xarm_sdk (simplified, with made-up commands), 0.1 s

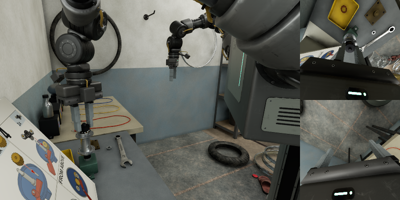R 395 -495 1009, 0 0 -100, 0 100 0, 110. L 542 175 950, 0 1 -100, -34 -94 0, 27. Camera 231 546 1146, 28 -92 -26, -96 -29 1
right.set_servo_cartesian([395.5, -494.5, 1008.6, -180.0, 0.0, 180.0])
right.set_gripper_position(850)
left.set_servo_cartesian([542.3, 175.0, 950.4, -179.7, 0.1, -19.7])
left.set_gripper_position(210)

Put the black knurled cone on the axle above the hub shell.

right.set_servo_cartesian([395.7, -494.8, 1008.2, -180.0, 0.0, 179.9])
left.set_servo_cartesian([542.9, 174.1, 949.3, -180.1, 0.4, -49.2])
left.set_gripper_position(0)
